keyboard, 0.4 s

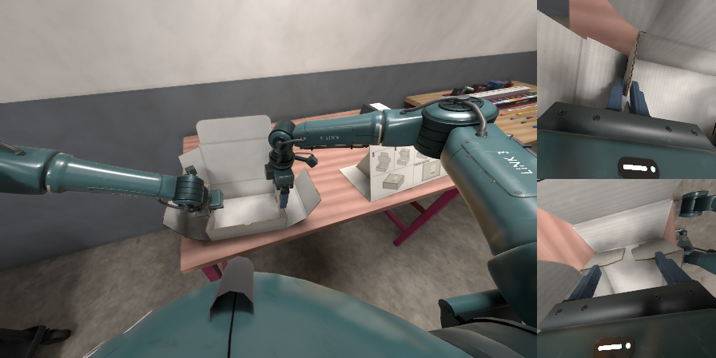R 35 442 383, -1 100 0, 19 0 -98, 94. L -194 489 356, -7 90 44, 99 0 16, 14. Base. Head -8 45. Camera 532, 0 71 71, 100 0 0

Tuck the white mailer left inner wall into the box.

R> w1 x7 L> r21 z6
